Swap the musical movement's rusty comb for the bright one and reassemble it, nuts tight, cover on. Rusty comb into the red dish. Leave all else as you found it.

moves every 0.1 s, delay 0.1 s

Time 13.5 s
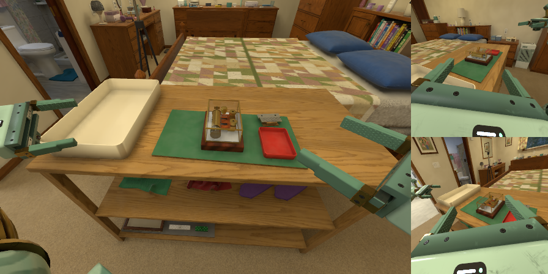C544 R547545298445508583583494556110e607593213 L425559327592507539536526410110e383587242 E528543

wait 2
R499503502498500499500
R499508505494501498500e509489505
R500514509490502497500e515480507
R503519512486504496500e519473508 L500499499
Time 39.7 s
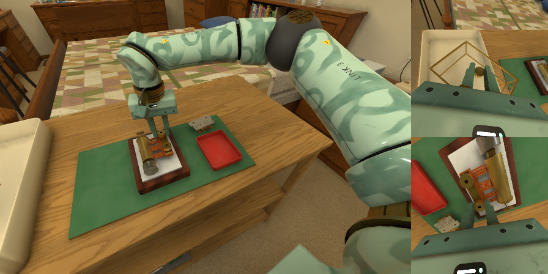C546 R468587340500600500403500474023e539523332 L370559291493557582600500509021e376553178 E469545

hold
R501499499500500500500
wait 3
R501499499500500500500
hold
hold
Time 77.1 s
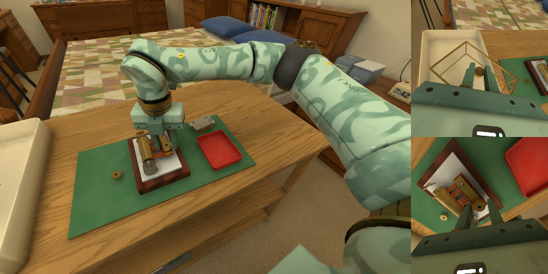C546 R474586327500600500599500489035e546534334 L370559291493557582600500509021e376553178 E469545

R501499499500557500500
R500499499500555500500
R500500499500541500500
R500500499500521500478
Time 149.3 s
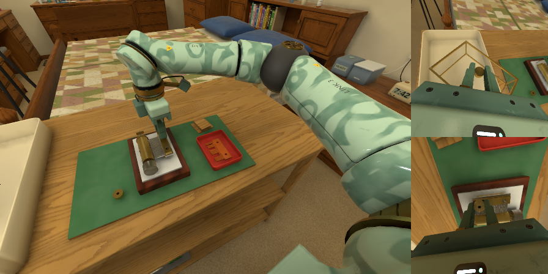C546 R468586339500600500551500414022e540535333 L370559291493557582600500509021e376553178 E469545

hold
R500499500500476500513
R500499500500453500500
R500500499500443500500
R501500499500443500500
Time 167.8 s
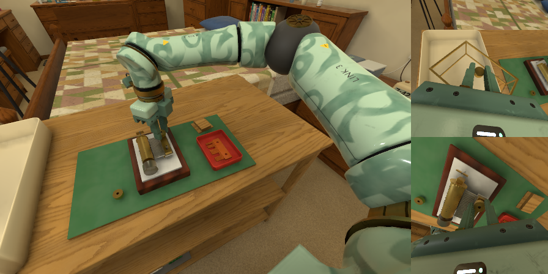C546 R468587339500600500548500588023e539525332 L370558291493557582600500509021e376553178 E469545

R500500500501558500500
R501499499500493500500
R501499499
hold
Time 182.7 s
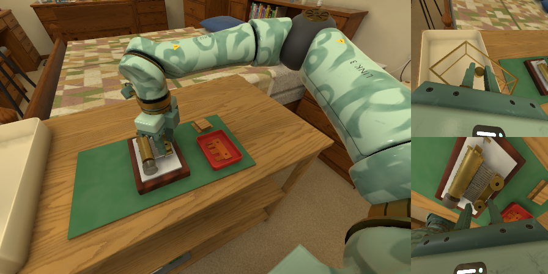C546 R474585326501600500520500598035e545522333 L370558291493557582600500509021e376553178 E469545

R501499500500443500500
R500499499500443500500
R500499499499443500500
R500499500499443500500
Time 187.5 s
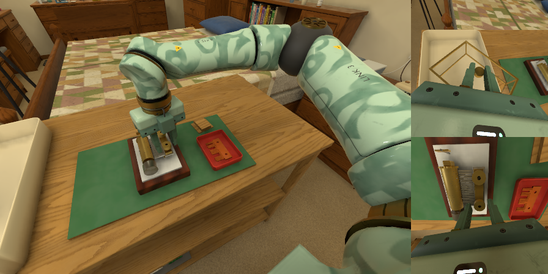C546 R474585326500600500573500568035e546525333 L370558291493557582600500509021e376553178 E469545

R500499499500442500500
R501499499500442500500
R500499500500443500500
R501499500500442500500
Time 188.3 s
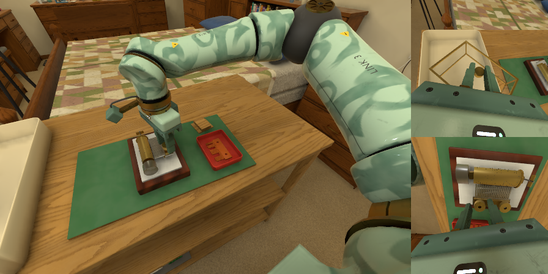C546 R474585326500600500425500566035e545519332 L370558291493557582600500509021e376553178 E469545

R501499500500442500500
R501500499500443500500
R501500499500443500500
R500499500500445500500
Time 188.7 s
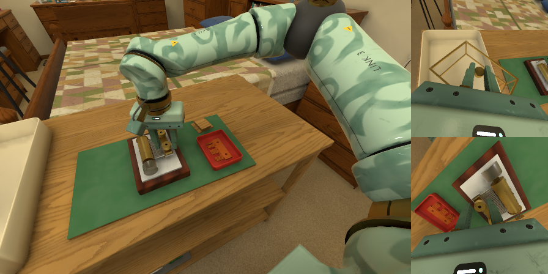C546 R474585326500600500401500489035e545517331 L370558291493557582600500509021e376553178 E469545

R500499500500458500500
R500499499500479500478
R501499499500512500500
R501500499500541500500
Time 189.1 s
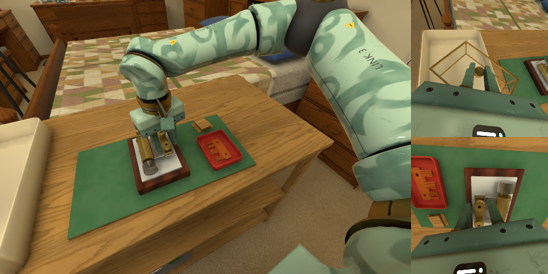C546 R474585326500600500424500435030e544516331 L370558291493557582600500509021e376553178 E469545

R501500499500555500500
R501500499500557500500
R501500499500558500500
R501500499500558500500
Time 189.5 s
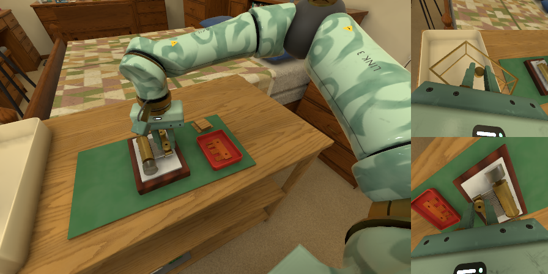C546 R474585326500600500400500498023e545517331 L370558291493557582600500509021e376553178 E469545

R501500499500558500500
R501500499500558500500
R501500499500558500500
R501500499500557500500
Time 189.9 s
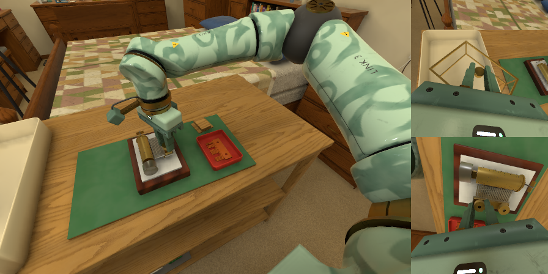C546 R474585326500600500432500574023e545520332 L370558291493557582600500509021e376553178 E469545

R501500499500558500500
R501500499500558500500e500504501
R501500499500558500500
R501500499500557500500
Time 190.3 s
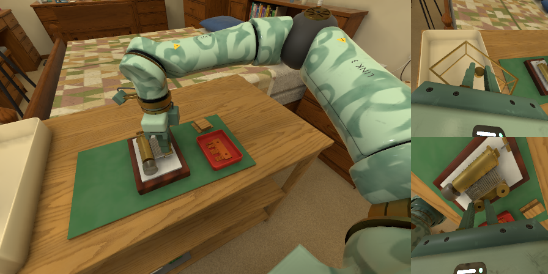C546 R474585326500600500509500600023e545522332 L370558291493557582600500509021e376553178 E469545

R501500499500557500500
R501500498500557500500
R501500498500557500500
R501500498500558500500
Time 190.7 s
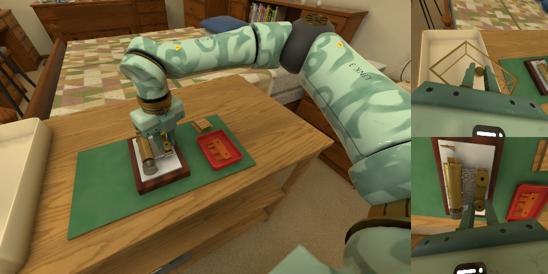C546 R474585326500600500580500560023e546525333 L370558291493557582600500509021e376553178 E469545

R501500498500557500500
R501500498499557500500
R500500498499558500500
R500500498500555500500
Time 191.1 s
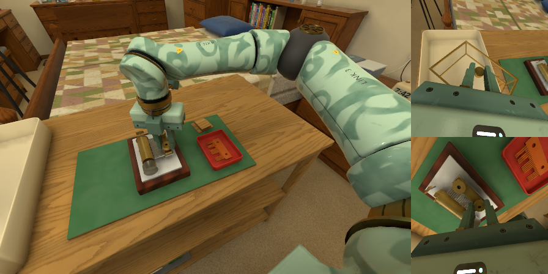C546 R474585326500600500598500481023e546529334 L370558291493557582600500509021e376553178 E469545

R500500498500541500500
R500500499500525500500
R501500499500511500500
hold
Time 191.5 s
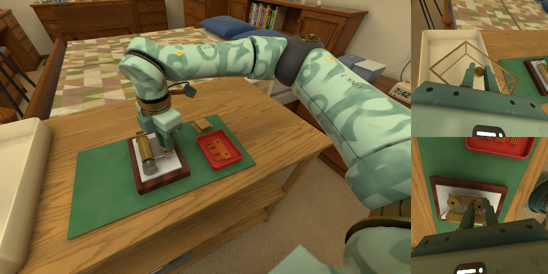C546 R474585326500600500570500429022e546532334 L370558291493557582600500509021e376553178 E469545

hold
R501500499499477500513
R501500499499454500500
R500499500500443500500
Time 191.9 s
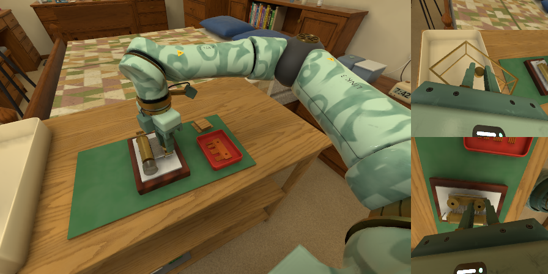C546 R474586326500600500576500434036e546531334 L370558291493557582600500509021e376553178 E469545

R500498500500443500500
R500499499500442500500
R501499499500442501500
R501499500500442501500
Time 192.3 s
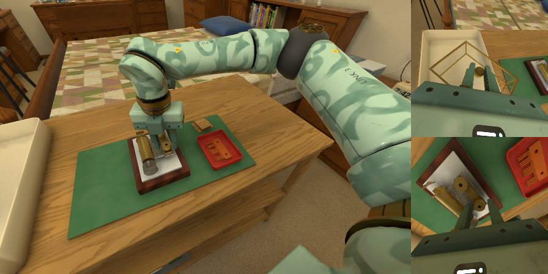C546 R474586326501600500599499512035e545527333 L370558291493557582600500509021e376553178 E469545

R501499500500442500500
R500500500500442500500
R500499499500442500500
R501499499500442500500
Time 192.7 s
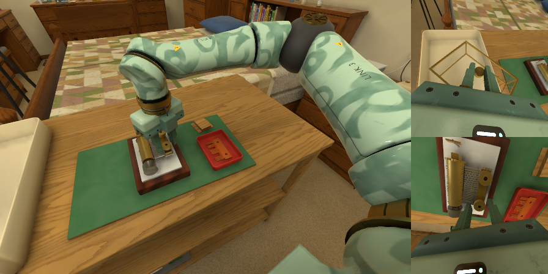C546 R474586326500600500558500582035e545524333 L370558291493557582600500509021e376553178 E469545

R501499499500443501500
R501500500500443500500
R500499500500443500500
R500499500500443500500
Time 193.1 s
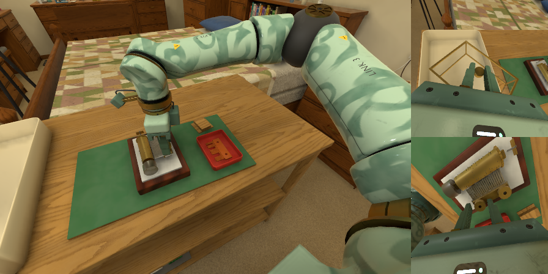C546 R474586326500600500478500598035e545521332 L370558291493557582600500509021e376553178 E469545

R500499499499443500500
R501499499500442500500
R501499500500443500500
R501500500500443500500
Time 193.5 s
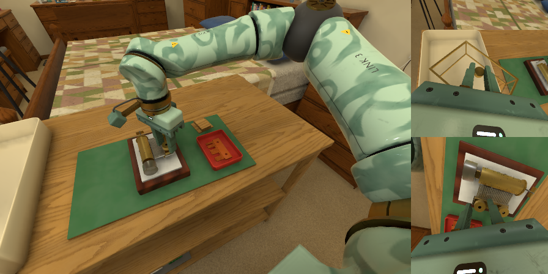C546 R474585326500600500413500549035e545518331 L370558291493557582600500509021e376553178 E469545

R501500500500442500500
R500499499500442500500
R500499499500445500500
R501499499500459500500
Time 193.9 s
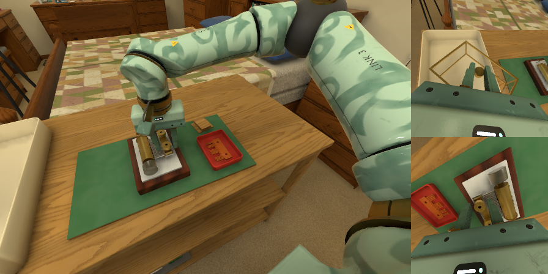C546 R474586326500600500405500468035e545516331 L370558291493557582600500509021e376553178 E469545

R501499500500479500478
R500499500500512500500
R500500500500540500500
R500500500500555500500
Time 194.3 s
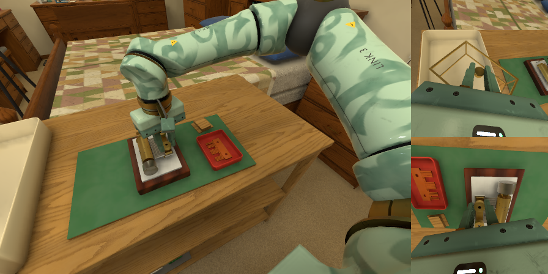C546 R474585326500600500418500442023e545516331 L370558291493557582600500509021e376553178 E469545

R500500500500558500500
R501500500500558500500
R501500500500557500500
R501500500500558500500
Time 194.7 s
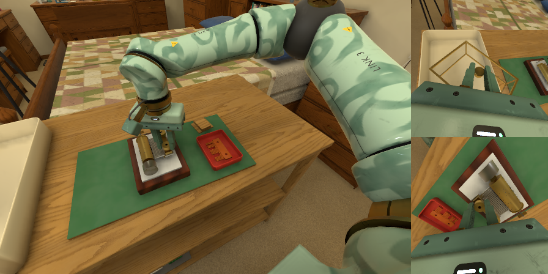C546 R474586326500600500402500519023e545518331 L370558291493557582600500509021e376553178 E469545

R501500500500558500500
R501500500500557500500
R501500499500557500500
R501500499500558500500
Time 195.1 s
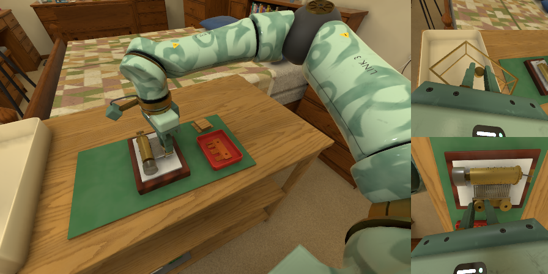C546 R474586326500600500449500586023e545520332 L370558291493557582600500509021e376553178 E469545

R501500499500558500500
R501500499500558499500
R501500499500558499500
R501500499500557500500
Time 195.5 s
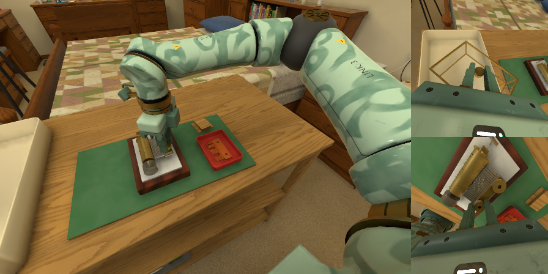C546 R474586326500600500530500596022e545523333 L370558291493557582600500509021e376553178 E469545

R501500498500557500500e501505501
R501500498500558500500
R501500498500557500500
R501500498500558500500
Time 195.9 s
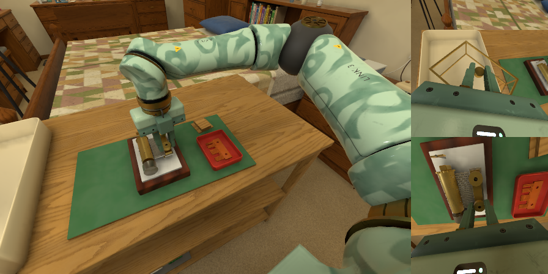C546 R474586326500600500590500543022e545526333 L370558291493557582600500509021e376553178 E469545

R500500498500557500500
R500500498500557500500
R500500498500555500500
R500500498500542500500
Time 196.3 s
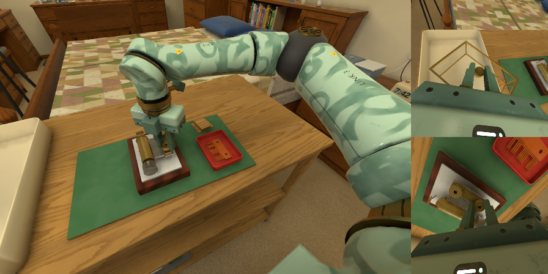C546 R474586327500600500592500462022e545530334 L370558291493557582600500509021e376553178 E469545

R500500498500525500500
R500500498500511500500
hold
R500500498500500500500
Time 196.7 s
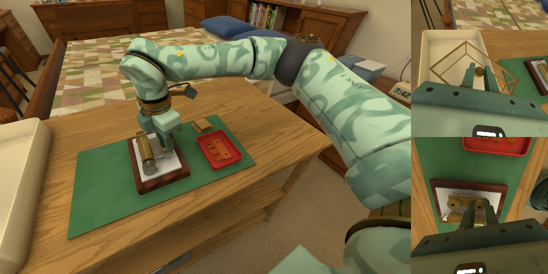C546 R474586326500600500568500427022e545532334 L370558291493557582600500509021e376553178 E469545

hold
R500499499500500500500
hold
hold
hold
R500499499500500500500
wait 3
R500499499500496500513
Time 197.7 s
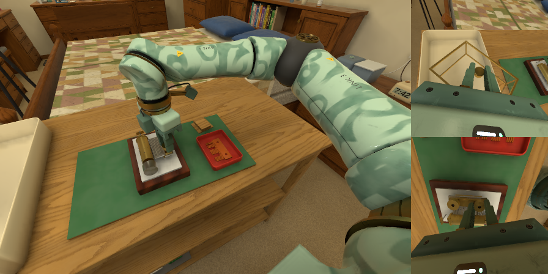C546 R474586327501600500567500426022e545532334 L370558291493557582600500509021e376553178 E469545

R500499499500476501500
R500500498500455501500
R501500499500444500500
R501499500500442500500
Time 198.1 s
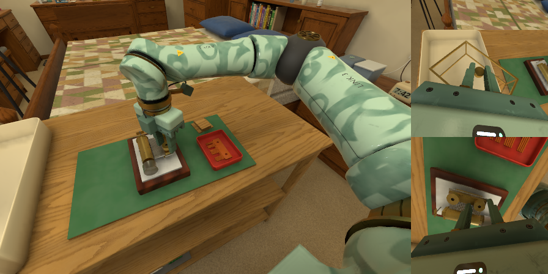C546 R474586326500600500587500451035e546530334 L370558291493557582600500509021e376553178 E469545

R500499500500443500500
R500499499500443500500
R501499499500442500500
R501499500500442500500
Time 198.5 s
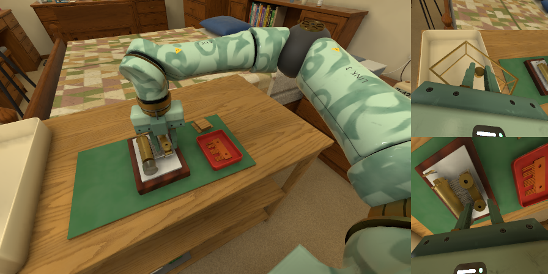C546 R474586326500600500595500532035e545526333 L370558291493557582600500509021e376553178 E469545

R501500500500443500500
R500499499500443500500
R501499499500442500500
R500499500500442500500
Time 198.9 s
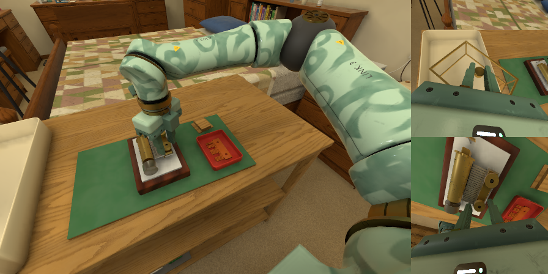C546 R474586326500600500540500592035e545523333 L370558291493557582600500509021e376553178 E469545

R501500500499443500500
R500499499499443500500
R501499499500443500500
R500499499500442501500
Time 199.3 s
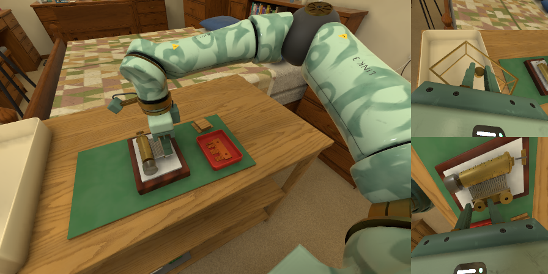C546 R474586326500600500459501591035e545520332 L370558291493557582600500509021e376553178 E469545

R501500500500443500500
R501499500500443500500
R501499500500443500500
R501499499500443500500
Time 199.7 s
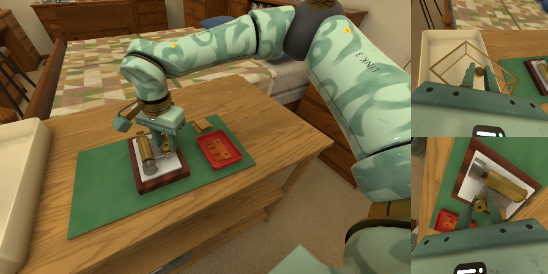C546 R474586326500600500405500530035e545518331 L370558291493557582600500509021e376553178 E469545

R500499499500443500500
R500499500500445500500
R500500500500459500500
R501500499500478500478
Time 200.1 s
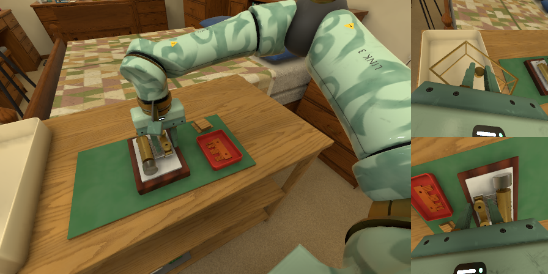C546 R474586326500600500413500451035e544516331 L370558291493557582600500509021e376553178 E469545

R501499499500511500500
R500499500500540500500
R500499500500555500500
R500499499500558500500
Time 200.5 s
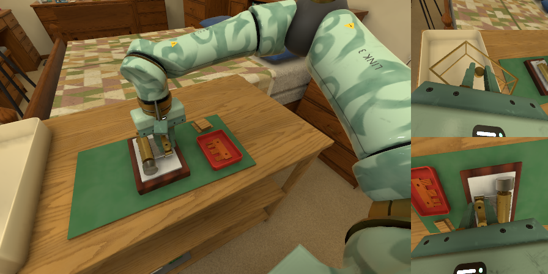C546 R474586326500600500409500458022e544516331 L370558291493557582600500509021e376553178 E469545

R501499499500558500500
R501499499500558500500
R501499499500557500500
R501499499500557500500
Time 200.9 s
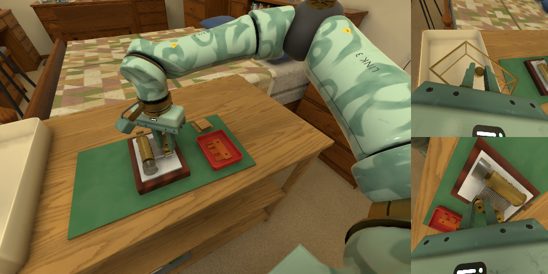C546 R474586326500600500408500539022e545518331 L370558291493557582600500509021e376553178 E469545

R501499499500557500500
R501499499500558500500
R501499499500558500500
R501499499500558500500
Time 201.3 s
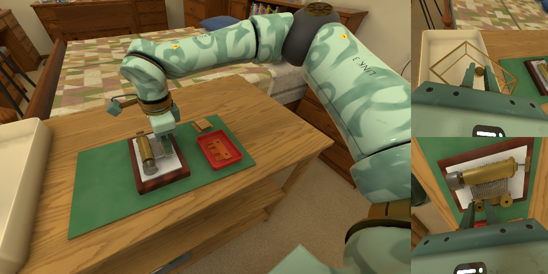C546 R474586326500600500467500594022e545521332 L370558291493557582600500509021e376553178 E469545

R501499499500558500500
R501499499500557500500
R501499499500557500500
R501499499500558500500
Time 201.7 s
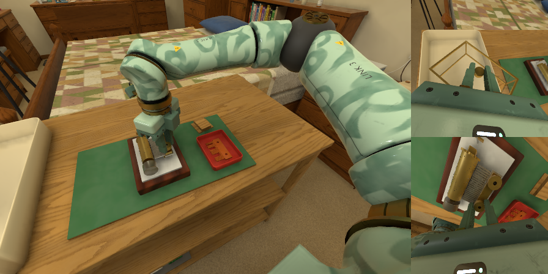C546 R474586326500600500548500588022e546524333 L370558291493557582600500509021e376553178 E469545

R501499498500558500500
R501499498500557500500
R501499498500557500500e500506501
R501499498500557500500
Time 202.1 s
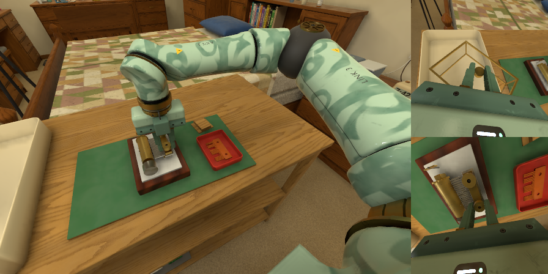C546 R474586326500600500597500523022e546528333 L370558291493557582600500509021e376553178 E469545

R500499498500558500500
R500499498500555500500
R500499498500541500500
R500499498500525500500
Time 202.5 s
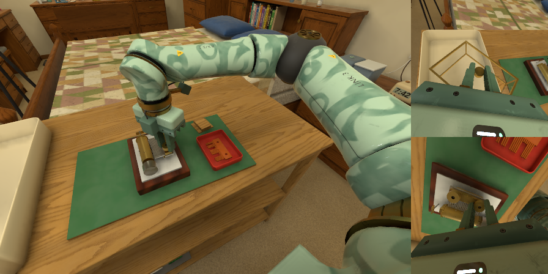C546 R474586326500600500583500444022e546531334 L370558291493557582600500509021e376553178 E469545

R500499498500512500500
hold
hold
R500499498499476500513
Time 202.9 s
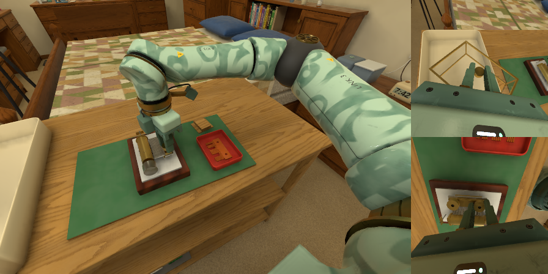C546 R474586326500600500567500426022e546532334 L370558291493557582600500509021e376553178 E469545

R500499498499453500500
R500499499500443500500
R501499500500442501500
R501499500500442500500
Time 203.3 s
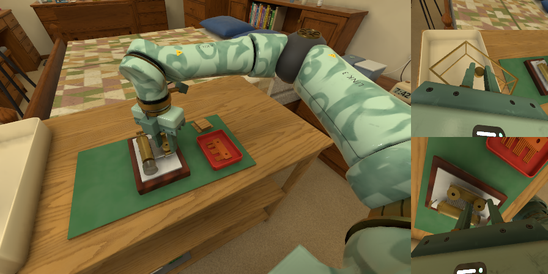C546 R474586326500600500596500470035e545529334 L370558291493557582600500509021e376553178 E469545

R501499500500442500500
R500499499500443500500
R500499499500443501500
R501500500500443500500
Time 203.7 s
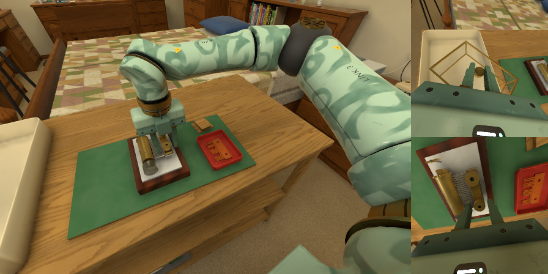C546 R474586326500600500586500551035e545525333 L370558291493557582600500509021e376553178 E469545

R501499500500443500500
R500499500500442500500
R500499499500442500500
R501500499500443500500
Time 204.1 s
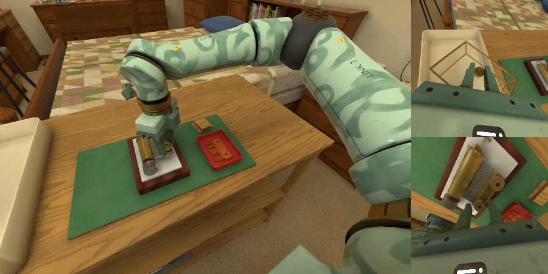C546 R474586326500600500519500598035e545522332 L370558291493557582600500509021e376553178 E469545

R501500499500443500500
R501499500499442500500
R500499500499442500500
R500499500500443500500
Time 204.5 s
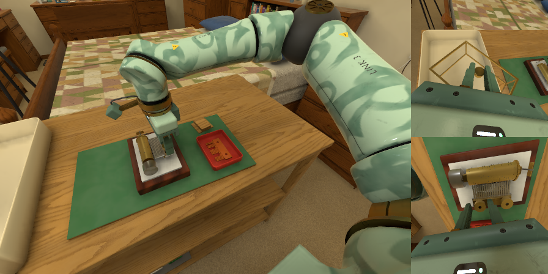C546 R474586326500600500440500580035e545519332 L370558291493557582600500509021e376553178 E469545

R500499499500445500500
R501499499500459500500
R501499500500479500478
R501499500500512500500
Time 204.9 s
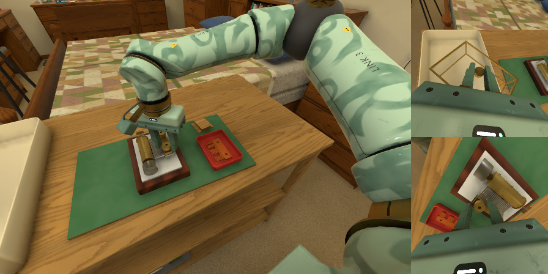C546 R474586326500600500402500519035e544517331 L370558291493557582600500509021e376553178 E469545

R501499499500541500500
R501499499500555500500
R501499499500557500500
R501499499500558500500
